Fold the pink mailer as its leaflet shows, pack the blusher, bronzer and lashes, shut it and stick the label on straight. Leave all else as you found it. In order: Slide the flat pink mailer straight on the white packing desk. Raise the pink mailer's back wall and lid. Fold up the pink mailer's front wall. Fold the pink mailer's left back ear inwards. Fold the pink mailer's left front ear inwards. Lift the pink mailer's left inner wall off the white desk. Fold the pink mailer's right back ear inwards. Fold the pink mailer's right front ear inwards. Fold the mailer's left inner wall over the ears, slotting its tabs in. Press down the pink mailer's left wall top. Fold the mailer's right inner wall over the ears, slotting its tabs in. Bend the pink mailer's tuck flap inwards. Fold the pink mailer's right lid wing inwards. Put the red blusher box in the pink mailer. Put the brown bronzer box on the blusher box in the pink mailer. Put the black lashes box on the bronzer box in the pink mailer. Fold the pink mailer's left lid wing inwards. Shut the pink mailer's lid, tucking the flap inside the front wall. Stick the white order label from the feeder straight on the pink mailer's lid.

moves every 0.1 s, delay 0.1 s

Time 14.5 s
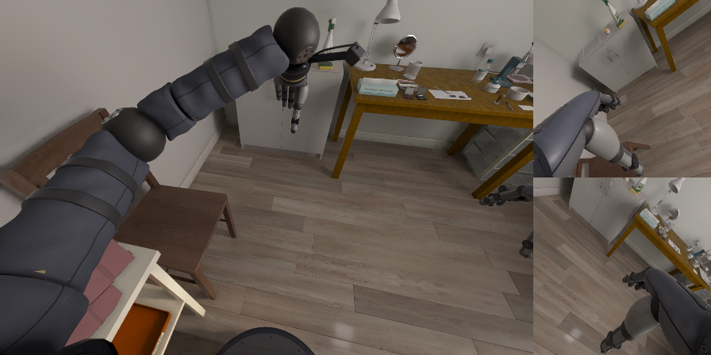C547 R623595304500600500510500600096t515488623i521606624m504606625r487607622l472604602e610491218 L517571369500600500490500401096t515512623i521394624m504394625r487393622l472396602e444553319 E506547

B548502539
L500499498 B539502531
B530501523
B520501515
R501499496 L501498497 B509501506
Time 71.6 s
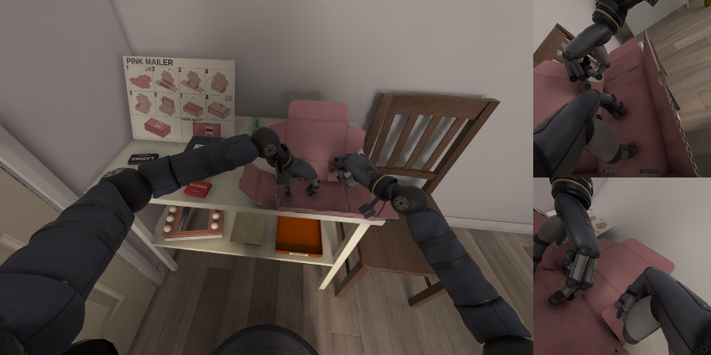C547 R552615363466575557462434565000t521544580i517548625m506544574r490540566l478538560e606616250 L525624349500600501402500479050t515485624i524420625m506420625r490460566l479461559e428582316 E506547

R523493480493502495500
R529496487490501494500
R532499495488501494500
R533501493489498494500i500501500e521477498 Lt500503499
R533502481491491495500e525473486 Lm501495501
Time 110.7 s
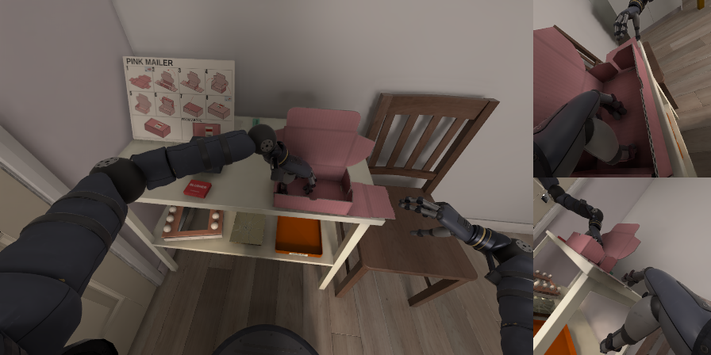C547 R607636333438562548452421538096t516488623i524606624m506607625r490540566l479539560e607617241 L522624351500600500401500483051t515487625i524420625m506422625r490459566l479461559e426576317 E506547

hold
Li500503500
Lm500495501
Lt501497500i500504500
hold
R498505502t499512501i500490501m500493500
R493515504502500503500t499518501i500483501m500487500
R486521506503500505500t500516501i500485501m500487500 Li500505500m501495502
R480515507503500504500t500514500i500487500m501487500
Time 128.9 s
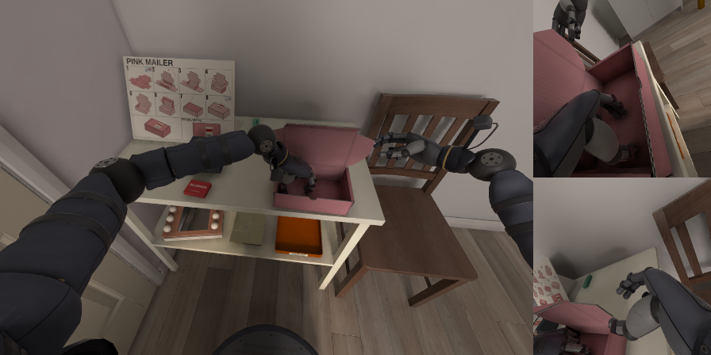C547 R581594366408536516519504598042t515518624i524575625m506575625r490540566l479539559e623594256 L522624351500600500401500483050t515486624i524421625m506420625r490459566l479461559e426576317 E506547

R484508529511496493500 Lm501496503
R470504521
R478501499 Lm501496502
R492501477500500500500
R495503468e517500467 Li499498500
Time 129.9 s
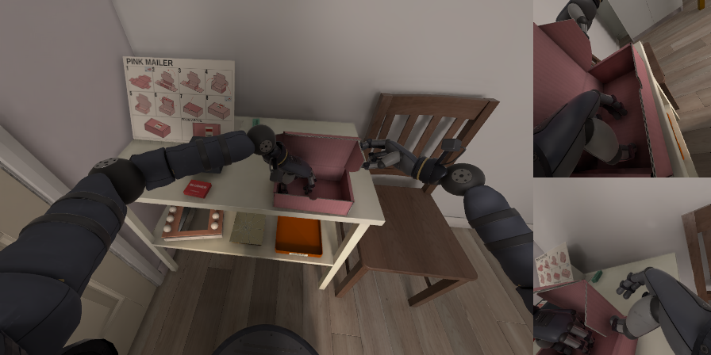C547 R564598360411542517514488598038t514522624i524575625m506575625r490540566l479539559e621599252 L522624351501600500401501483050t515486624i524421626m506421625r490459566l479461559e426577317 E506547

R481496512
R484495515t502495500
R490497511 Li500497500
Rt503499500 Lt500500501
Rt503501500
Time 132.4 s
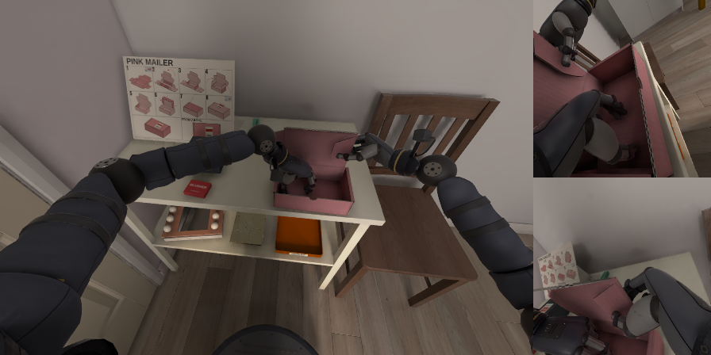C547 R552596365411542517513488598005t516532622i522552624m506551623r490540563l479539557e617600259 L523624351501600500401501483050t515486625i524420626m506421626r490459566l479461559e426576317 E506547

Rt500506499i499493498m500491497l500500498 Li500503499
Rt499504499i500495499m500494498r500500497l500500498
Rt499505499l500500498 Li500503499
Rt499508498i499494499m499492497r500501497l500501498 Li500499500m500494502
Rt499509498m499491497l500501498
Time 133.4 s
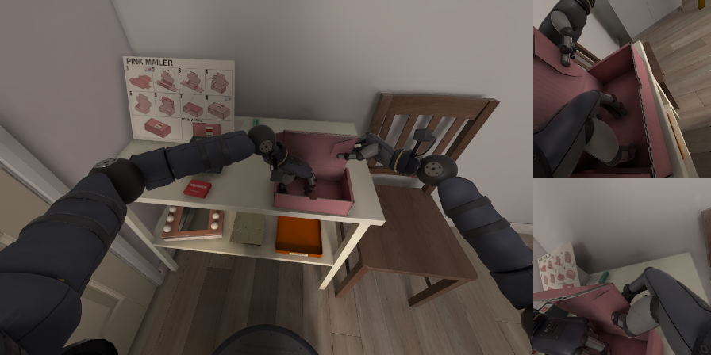C547 R552596365411542517513488598003t515529624i523547625m508547625r490541556l478541551e617600259 L522624351500600501401501483049t515486624i524422625m506420625r490459566l479461559e426576317 E506547

Ri498494497 Lt500500501i500497501e506522494
Lt500501501i500496501e508529491
L498514499e510529490
Lm500495502e511529489
Li500495500e512528489
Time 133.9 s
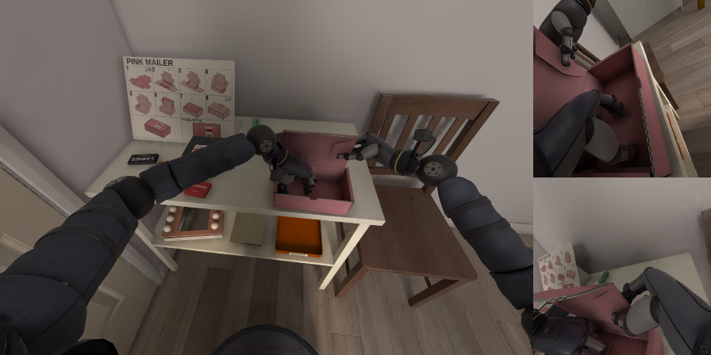C547 R552596365411542517513488598003t515530624i523547624m507547625r490543556l478542551e617600259 L522624351501600500401501483049t515485624i524422626m506420625r490459566l479461559e428586314 E506547

Le512525489
Lm501496502
Lt500502500
Li500496500
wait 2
L500501501500500500500
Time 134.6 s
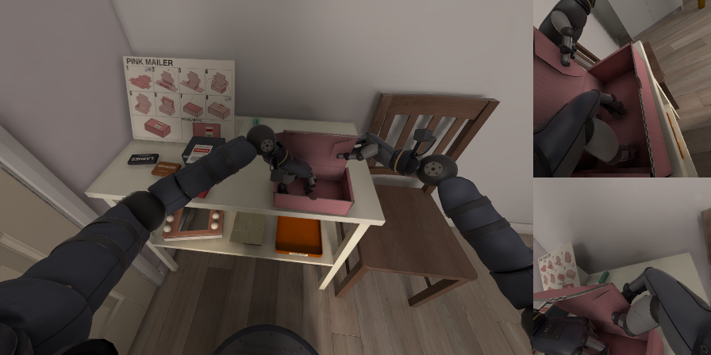C547 R552596365411542517513488598003t515530624i524547624m507547625r490543556l478542551e617600259 L522624351500600501402500483051t515485624i524420625m506420625r490459566l479461559e432594311 E506547

hold
Li500501500
Lt500499500i500503500m500498501
Li500503500
L500500501500500500500m500499501
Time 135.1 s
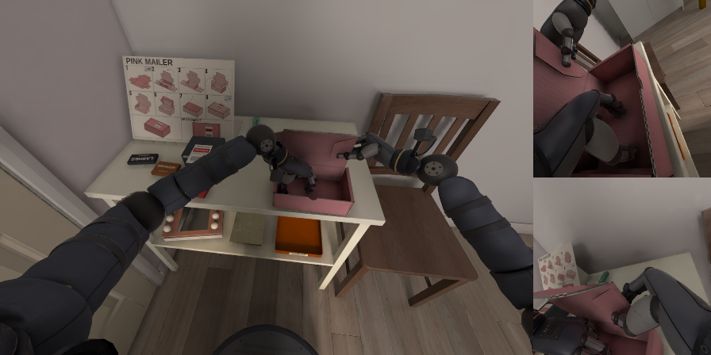C547 R552596365411542517513489598003t515530624i524547624m507547625r490543556l478542551e617600259 L522624351501600501402501483052t515486624i524420625m507419626r490459566l479461559e432594310 E506547

Li500501500m500499500
Rt498517495i498495498m498490495
Lm499500499
R499503500t499511497i499496499m499494497 Lt500506500i500494500m499494499
R498506499t500502500i500499500m499498499 Lt500510500i500490500m499490499
R497508497t500499500i500501500m500501500 L500500500m500493499
R497507497t499497499i501504500m500502499
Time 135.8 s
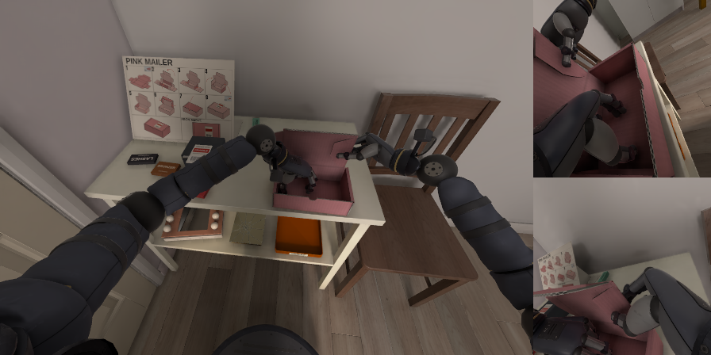C547 R552596365411542517513488598003t515530624i524548625m507547625r490543556l478542551e616600259 L522624351501600501402501482058t515489624i524417625m506415626r490459566l479461559e431594310 E506547

R499503497t499497500i500504500m500503499
R500501496t500495500i501508500m500507499r500499501l500500501
R502501496t500488501i501524499m500523500r500498504l500499504
R507500495t500478500i501533496m500525500l500499503
R513498494t500476499i499532496m499524500r500499506l501498505
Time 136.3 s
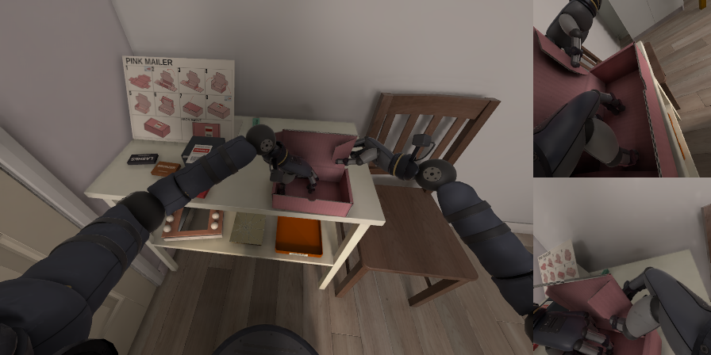C547 R552598363411542517513489598016t515523624i524554626m507554625r490542556l478542551e617601257 L522624351501600501402501483070t515496624i524411625m506410625r490459566l479461559e431594310 E506547

R517499493t500486499i499513500m499513500r500499505l501500503
R519500494t500499500i499500502r500499504l500500503
R521499498t500507501r500500502l500500502
R521500503t500508500i500497501r500500502 L500498499499500501500
R519499507t500508500 L500489498498501502500
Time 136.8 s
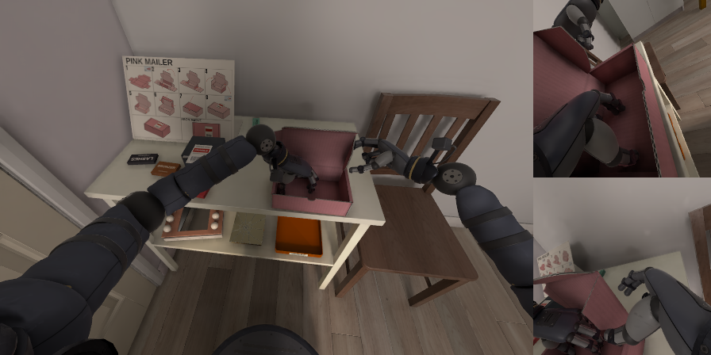C547 R561598360411542517513489598065t515503624i524583625m506582625r490540564l478540558e620599252 L522624351501600501402501483070t515496624i524411625m506410625r490459566l479461559e431594310 E506547

R517501503500500498500t500506500l501500501 L499476496498502501500
R521506485500499494500 L495459494500502497500
R520509467500498489500l500499501 L485452493502504496500
R506506455500497482500 L465464495504507498500
R492503450499496477500 L447481499505509500500
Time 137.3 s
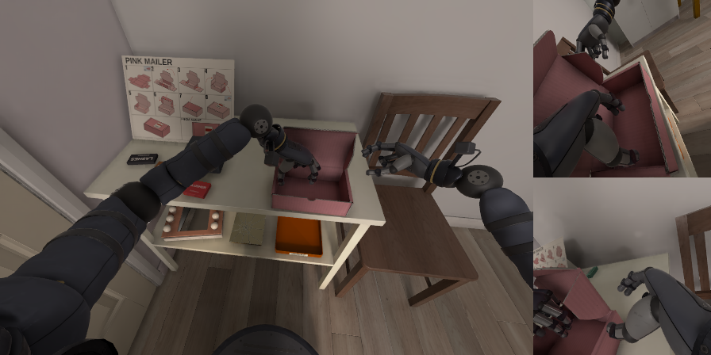C547 R572600354415550516511488599056t515512624i524582625m506582625r490540566l479539559e624596245 L519608348503600500401503487070t515496624i524411625m506410625r490459566l479461559e429588312 E506547

R486503449499496475500 L438492502505510502500
R487503455499496478500 L437497503505510503500
R493502475499497488500 L438498503505510502500
R498501493 L438497504504509501500
L438498506504509500500
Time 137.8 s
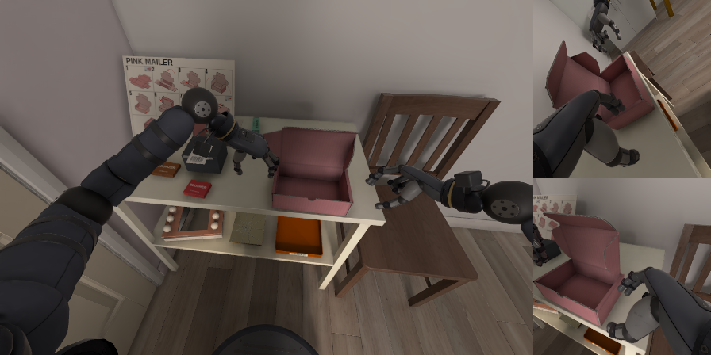C547 R569603331438578511500486599056t515512624i524582625m506582625r490540566l478539560e636575231 L488602349502599511400501505070t515496624i524411625m506410625r490459566l479461559e406586305 E506547

L438498507504509500500
L437499507503508500500
L441506506502507500500
L453525505502506500500
L467535504502505500500e486504482
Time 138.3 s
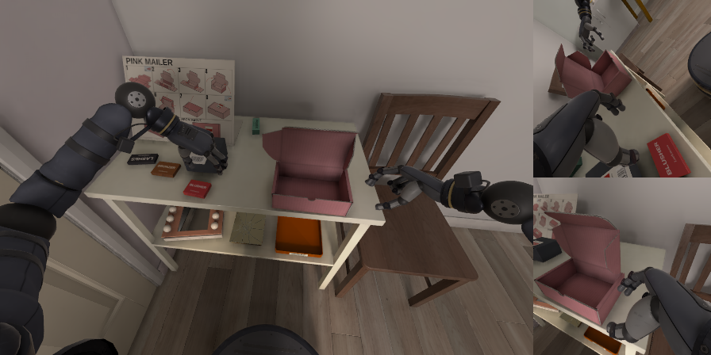C547 R569603331438578510500487599056t515512624i524582625m506582625r490540566l478539560e635575231 L454602353504598517402501520070t515496624i524411625m506410625r490459566l479461559e388583293 E506547

L484523502
L496507500
hold
hold
hold
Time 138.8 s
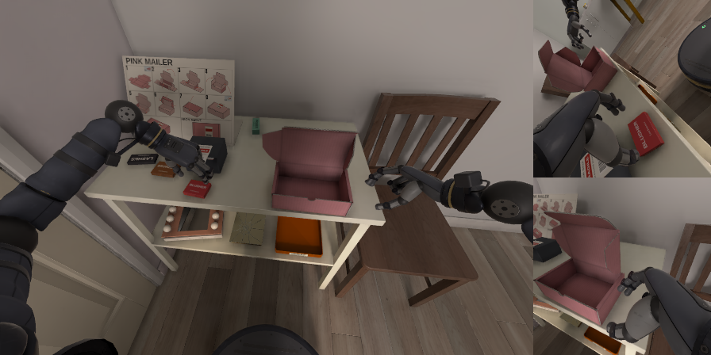C547 R569603331438578510499487599056t515512624i524582625m506582625r490540566l478539560e635576231 L445611354505598519403500525070t515496624i524411625m506410625r490459566l479461559e384584288 E506547

hold
R500499499
R499498498 L500499499
hold
R500500500
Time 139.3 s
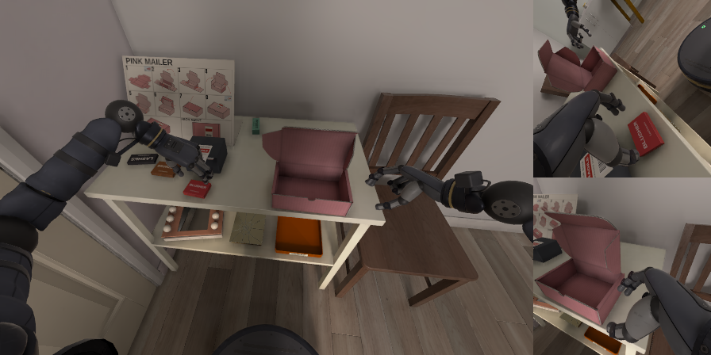C547 R568603331438578510499487599056t515512624i524582625m506582625r490540566l478539560e635575230 L445611353505598519403500525070t515496624i524411625m506410625r490459566l479461559e384584288 E506547

hold
hold
L499508500t500506500i500495500m500495500
L498516500
L498519500i500496500
L498518500
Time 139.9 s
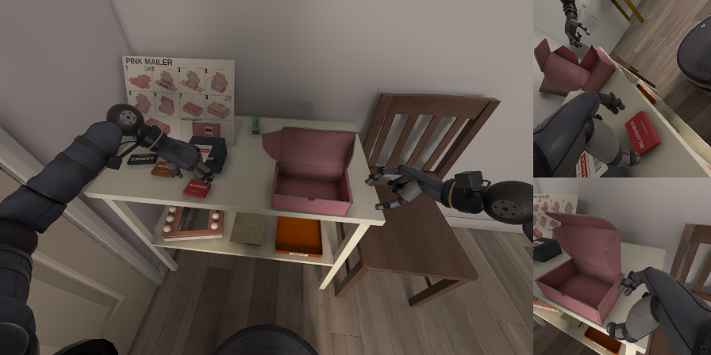C547 R569603331438578510499487599056t515512624i524582625m506582625r490540566l478539560e636575230 L444615353505598519403500525079t515500624i524407625m506406625r490459566l479461559e384585287 E506547

L499516500
L500513500
L500512500
L500511500
L500507500
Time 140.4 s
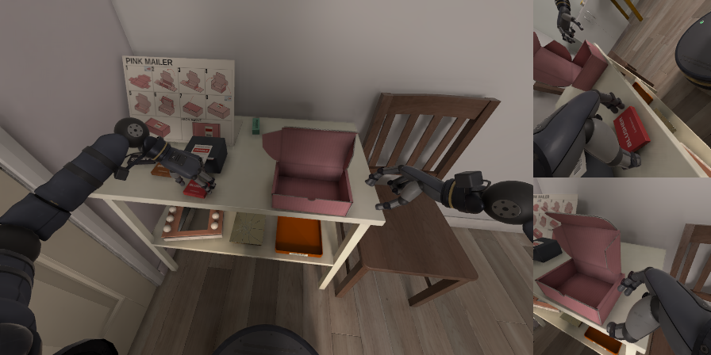C547 R569603331438578510500487599056t515512624i524582625m506582625r490540566l478539560e636575230 L444623353505598519403500525082t515502624i524405625m506405625r490459566l479461559e384588285 E506547

hold
hold
R500500500 Lt500495500i500505500m500505500
hold
Lt500495500i500505500m500505500
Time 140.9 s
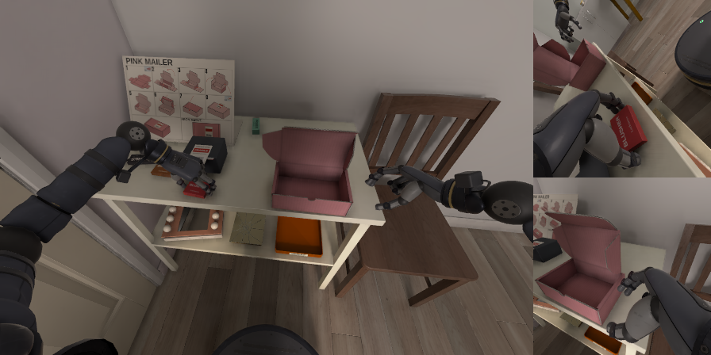C547 R569603331438578510500487599056t515512624i524582625m506582625r490540566l478539560e636575230 L444625354505598519403501525077t515499624i523407625m506408625r490459566l479461559e385588285 E506547

Lt500495500i500506500m500505500
Lt500495500i500506500m500505500
Lt500495500i500506500m500505500
Lt500501500i500507500m500499500
Lt500501500m500499500
Lt500499500i500502500m500501500
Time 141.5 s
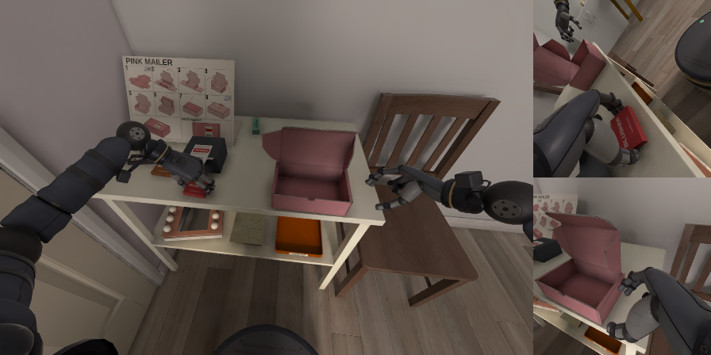C547 R569603331438578510499487599056t515512624i524582625m506582625r490540566l478539560e635575230 L444625354505598519403501525068t515495624i523412625m506413625r490459566l479461559e385588285 E506547

Lt500492500i500503501m500504500r500500499
Lt501486500i500505501m500506500r500500497l500500498
Lt501485499i500507500m500507499
L501492500t501486500i500508500r500500497l501500497
L503476500r500500497
L510461500r500500497l501499498
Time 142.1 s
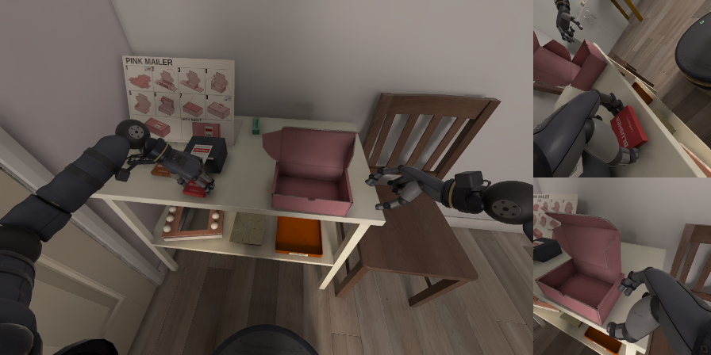C547 R569603331438578510499487599056t515512624i524582625m506582625r490540566l478539560e636575230 L444624353505598519403500525065t515493624i523413625m506413625r490459563l479461557e385588285 E506547

L521455498500499500500r500500497l500500498
L535463497500498500500
L547479497500497501500r500499497l500500498
L554490496500496500500
L556492495500496500500e525502521
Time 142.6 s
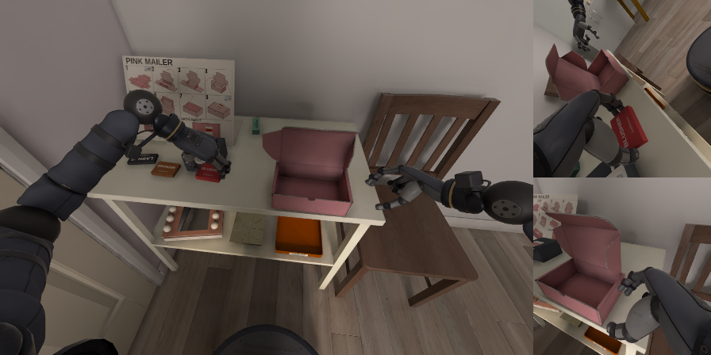C547 R569603331438578510500487599056t515512624i524582625m506582625r490540566l478539560e636575230 L462605352504598519402500521065t515493625i524414625m506414625r490459559l479460553e390584294 E506547

L556493495500496500500r500499498l500499498
L556494496500496500500
L557497496501497500500
L557499497501497499500r499499499l500499499
L556499497500496499500
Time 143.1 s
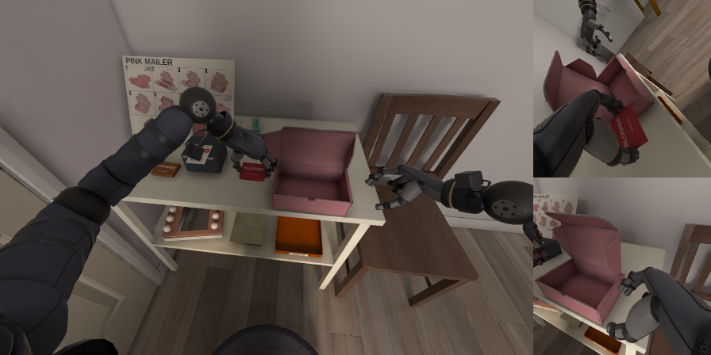C547 R569603331438578510500487599056t515512624i524582625m506582625r490540566l478539560e636575230 L493602350502598520401499514065t515493625i524414625m506414625r490458556l478459551e407586306 E506547

L556499497500496500500
L543500498501497500500
L520500499
hold
hold
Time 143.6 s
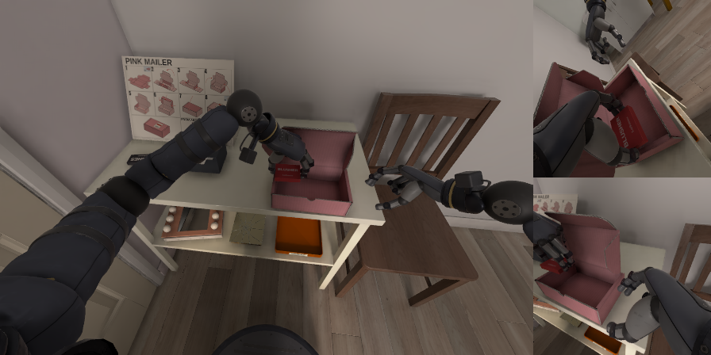C547 R568603331438578510500487599056t515512624i524582625m506582625r490540566l478539560e635575230 L514602349501598520400499509065t515493625i524414625m506414625r490457556l478458551e425585313 E506547

hold
hold
L516508500
L529517500
L525526500
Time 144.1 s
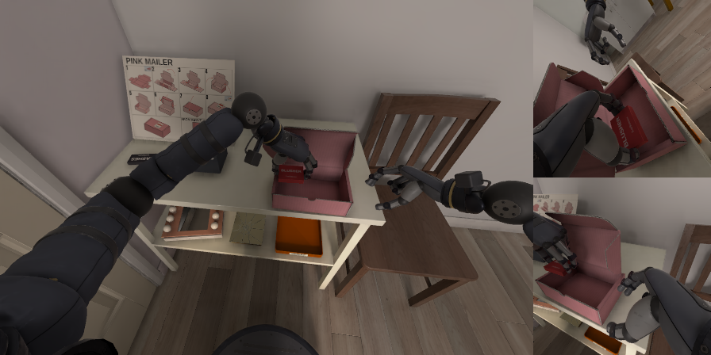C547 R569602331438578510499487599056t515512624i524582625m506582625r490540566l478539560e636575230 L519604349502598520400500509065t515493625i524414625m506414625r490457556l478458551e427586313 E506547

L513531500
L503532500
L500531499
L500525499
L500518500
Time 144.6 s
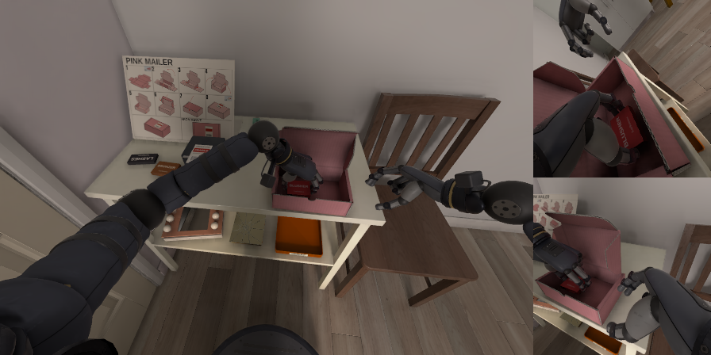C547 R569602331438578510499487599056t515512624i524582625m506582625r490540566l478539560e636575230 L524619349502598520400500509065t515493625i524414625m506414625r490457556l478458551e432593310 E506547

L500510500
hold
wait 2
L500500500500500500500
hold
hold
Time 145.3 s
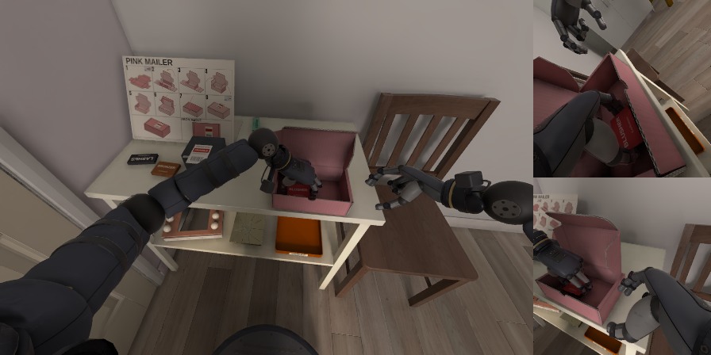C547 R569603331438578510500487599056t515512624i524582625m506582625r490540566l478539560e636575230 L524624349503598520400501509065t515493625i523414625m506414625r490457556l478458551e431596309 E506547

hold
Lt500492500i500504500m500504500
Lt500499500i500501500m500501500
Lt500501500i500499500m500499500
Lt500502500i500497500m500497500
Lt500503500i500496500m500496500
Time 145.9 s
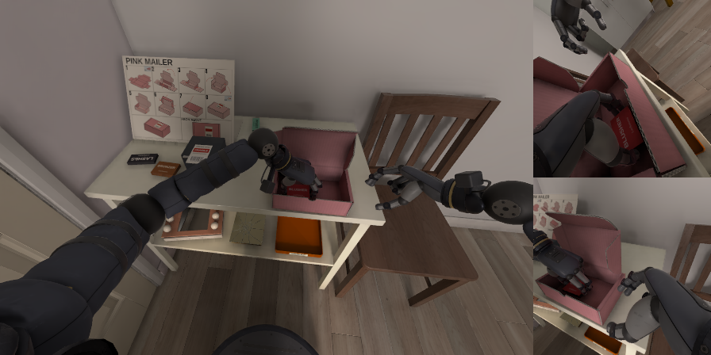C547 R569603331438578510499487599056t515512624i524582625m506582625r490540566l478539560e636575230 L524624349502598520400501509068t515496624i523413625m506413625r490457556l478458551e431595309 E506547

hold
Li500497500
hold
L501496500
L502484500
L503473500m500499500r500502503l500501501
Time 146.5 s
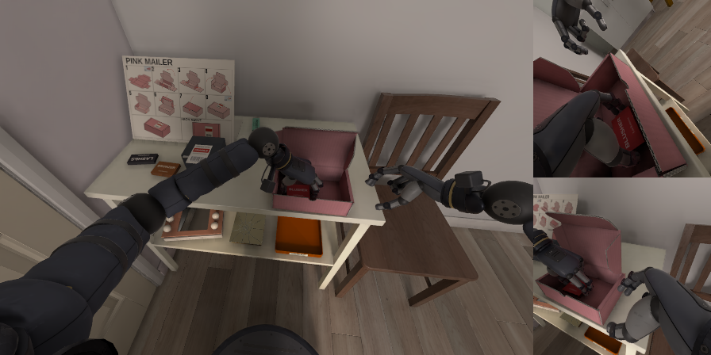C547 R569603331438578510499487599056t515512624i524582625m506582625r490540566l478539560e636575230 L524622349502598520400500509075t515498624i524408625m506409625r490457556l478458551e432595309 E506547

L502466499499499501500r500502506l501502505
L496464499499498500500r500502506l500501504
L483467500499496499500r500500503l500501503
L467474501498491498500r500500502l500500502
L453484501496485498500r500501503
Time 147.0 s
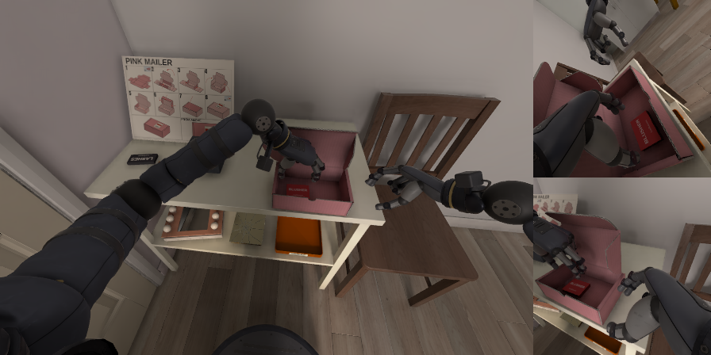C547 R568603331438578510499487599056t515512624i524582625m506582625r490540566l478539560e635575230 L519605349502598519400501504075t515498624i524408625m506408625r490460562l478460555e431588313 E506547

L444493502495480498500l501500502
L441497503495478499500r500500502
L441497504496478499500r500499502l501500502
L441497507497478499500
L442497511497477499500
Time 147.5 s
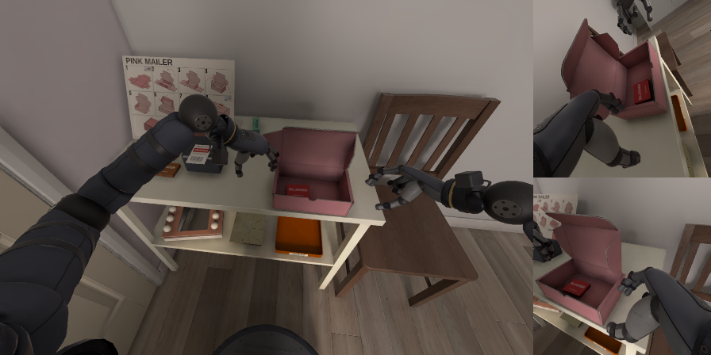C547 R569603331438578510499487599056t515512624i524582625m506582625r490540566l478539560e636575230 L489601350500599512406504466075t515498624i524408625m506408625r490460566l479461558e407588304 E506547

L444495516497477499500l500500501
L445495520497478500500
L445495522497478500500
L445496522498478499500
L444498521498478499500
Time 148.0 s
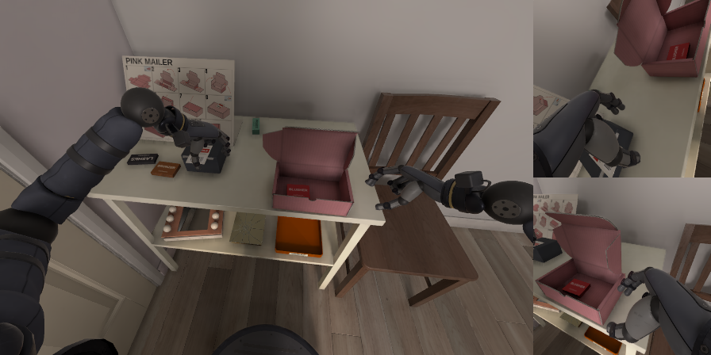C547 R569603331438578510500487599056t515512624i524582625m506582625r490540566l478539560e636575230 L457598360498600506430503429075t515498624i524408625m506408625r490460566l478461559e389584293 E506547

L444499521498477499500
L445500522498477499500
L445502521498478500500
L445504521498478500500
L452514518498480499500
